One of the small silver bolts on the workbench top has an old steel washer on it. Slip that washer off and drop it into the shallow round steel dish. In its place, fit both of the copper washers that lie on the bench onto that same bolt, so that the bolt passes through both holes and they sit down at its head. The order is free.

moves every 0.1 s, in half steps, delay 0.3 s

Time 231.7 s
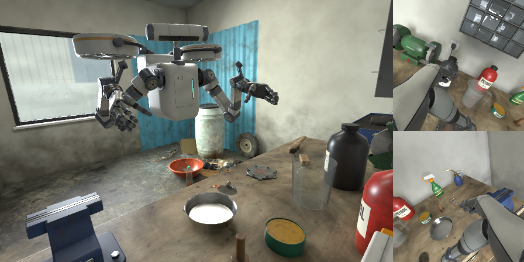C514 R459530407581558490485503401096t515488623i521606624m504606625r487607622l472604602e394541483 L571524463483550415403508525096t515512623i521394624m504394625r487393622l472396602e554555555

hold
Rm500498500
Ri498500500m500481499r500489501l500498501
Ri496500500m500456485r500458494l502476507
Ri495500500m502445462r502437467l506446496
Rm502460457r503450448l507439468
Ri498500500m502483470r502478457l505462455
Rl501489465
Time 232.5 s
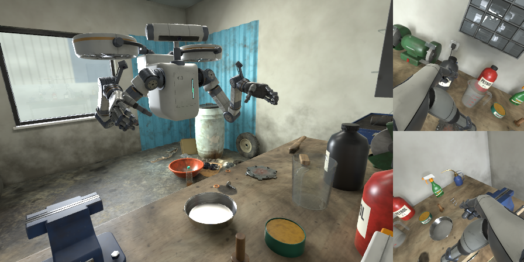C514 R459530407581558490485503401085t515488623i518605624m504571617r487576620l473588608e394541483 L571524463483550415403508525096t515512623i521394624m504394625r487393622l472396602e554555555

Rm500499494l500500486
Rm500500495r500500498l501500496
Rr500500498l501500498
R504500502502498499500r500500498
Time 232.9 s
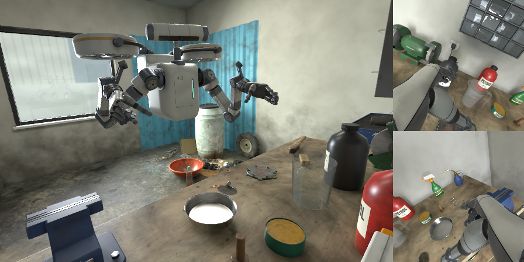C514 R459530407581558490485503401071t515488623i515605624m506543579r490540570l478538564e394541483 L571524463483550415403508525096t515512623i521394624m504394625r487393622l472396602e554555555

R510500503504498495500r500500498
R516500506508496490500l500501499
R520500508511494488500
R525500512514490485500r500501499
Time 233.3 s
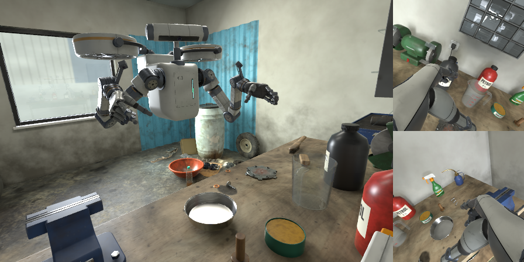C514 R460530408581558491486504401072t515488623i515606624m506544574r490539568l479538561e394541483 L571524463483550415403508525096t515512623i521394624m504394625r487393622l472396602e554555555

R530498515517488483500l500501499
R534496518519488479500
R538494520523488477500e501498487
R540490523526486474500e500496486
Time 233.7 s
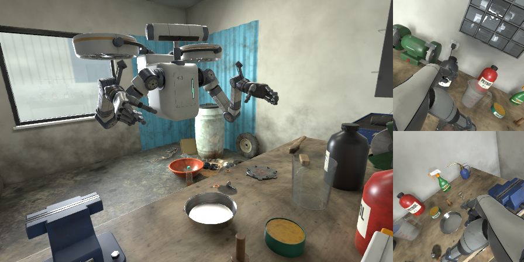C514 R465529410587550501493514401072t515488623i515606624m506544574r490540567l479539560e395542482 L571524463483550415403508525096t515512623i521394624m504394625r487393622l472396602e554555555

R543486526529482472500e503496483
R544482528533482470500e506498481
R544480528537482469500e508500480
R543474531540478467500e508498477
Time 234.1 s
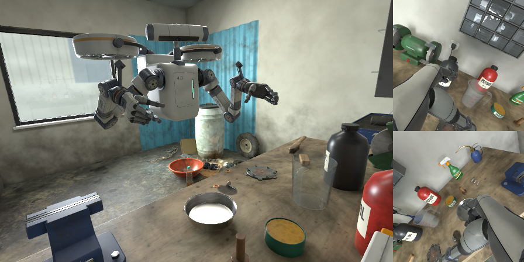C514 R473527416593531518507532406072t515488623i515606624m506544574r490540566l479539559e395542479 L571524463483550415403508525096t515512623i521394624m504394625r487393622l472396602e554556555

R542466532543476467500e507498475
R541460535546476465500e509498474
R540452533548474464500e510498473
R536446531548472464500e514498471
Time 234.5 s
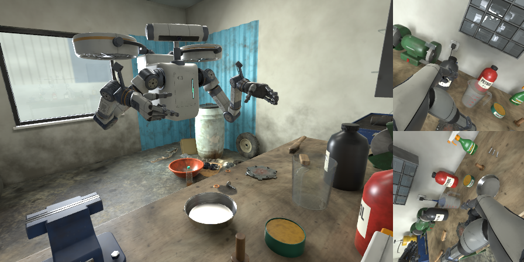C514 R483520423593501537531553421072t515488623i515606624m506544574r490540566l479539559e396541475 L571524463483550415403508524096t515512623i521394624m504394625r487393622l472396602e554555555

R536438526550472463500e517498469
R533434523552470463500e519498467
R534430520552470463500e521496463
R535426515552470463500e524496461
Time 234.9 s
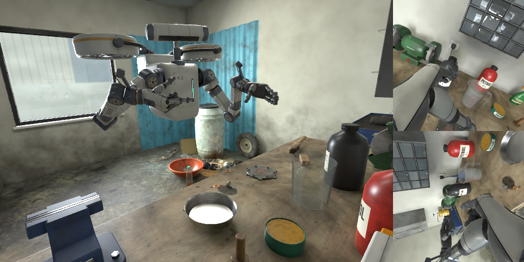C514 R491508430579462548560564452072t515488623i515606624m506544574r490540566l479539559e399541469 L571524463483550415403508524096t515512623i521394624m504394625r487393622l472396602e554555555

R533428506554472465500e527494459
R533432499555472471500e527490459
R536444492556474478500e527486459
R540452484559474483500e526482460
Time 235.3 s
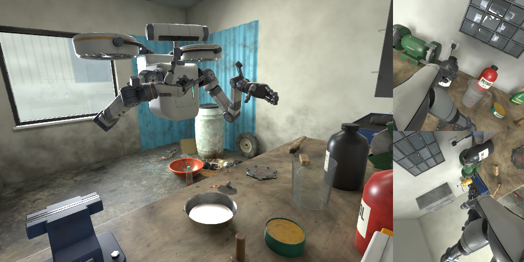C514 R497491434553425540583555493072t515488623i515606624m506544574r490540566l479539559e404540461 L571524463483550415403508524096t515512623i521394624m504394625r487393622l472396602e554555555

R544466476562476491500e525480463
R548480471560480499500e522476465
R555496467562480505500e520474466
R559512466562482512500e519470467
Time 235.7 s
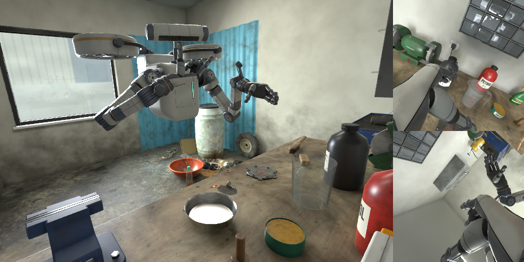C514 R505478430535407512588536531072t515488623i515606624m506544574r490540566l479539559e410537451 L571524463483550415403508524096t515512623i521394624m504394625r487393622l472396602e554555555

R564526462565484520500e517468469
R566544459566488527500e517466471
R569566449572492537500e516466474
R564584445577498544500e516470477
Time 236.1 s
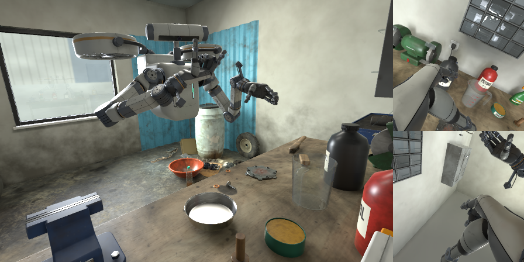C514 R518479422541413474580521557072t515488623i515606624m506544574r490540566l479539559e415532444 L571524463483550415403508524096t515512623i521394624m504394625r487393622l472396602e554555555

R552590449577502547500
R539590458574504546500
R524582468569506542500
R514578478565506540500
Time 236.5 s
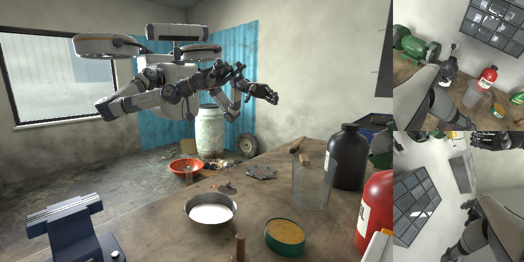C514 R533496409563453438573508568072t515488623i515606624m506544574r490540566l479539559e419525438 L571524463483550415403508524096t515512623i521394624m504394625r487393622l472396602e554555555

R507570485559508539500
R500560493552508537500
R496554498551508535500e528496490
R492546503547508533500e532496490
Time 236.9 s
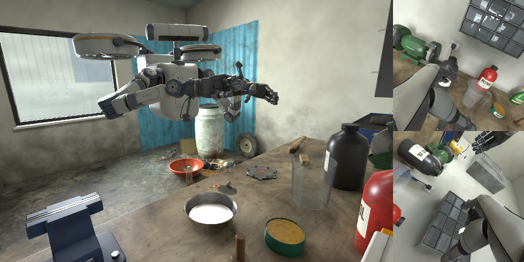C514 R538515403566508425575498566072t515488623i515606624m506544574r490540566l479539559e423523435 L571524463483550415403508524096t515512623i521394624m504394625r487393622l472396602e554555555

R490538507543506533500e531490488
R488530511540502533500e531488488
R489518515536500531500e534486489
R490508517535498529500
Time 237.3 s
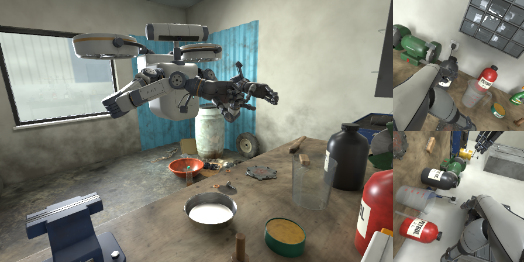C514 R537528403554551433580495560072t515488623i515606624m506544574r490540566l479539559e429522433 L571524463483550415403508524096t515512623i521394624m504394625r487393622l472396602e554555555

R489502520531494527500
R489494522527492525500
R490488524525490522500
R490484524523488518500
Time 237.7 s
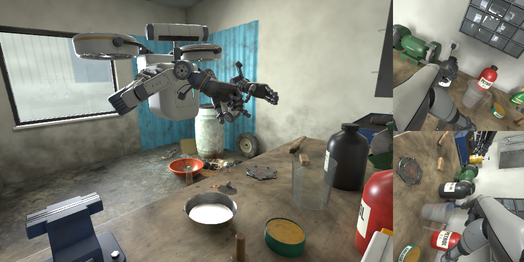C514 R534533407540578451580497560072t515488623i515606624m506544574r490540566l479539559e436518431 L571524463483550415403508524096t515512623i521394624m504394625r487393622l472396602e554555555

R490480524520488518500
R492478523518488515500
R491478521516488513500
R491480519512488511500
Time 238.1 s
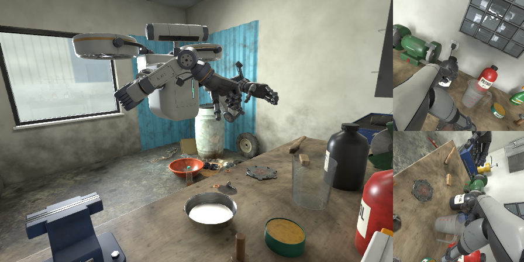C514 R531530413530590469575498566072t515488623i515606624m506544574r490540566l479539559e443514429 L571524463483550415403508524096t515512623i521394624m504394625r487393622l472396602e554555555

R491480516510490510500
R492484513509492509500
R495486511506494505500
R497490507504496502500
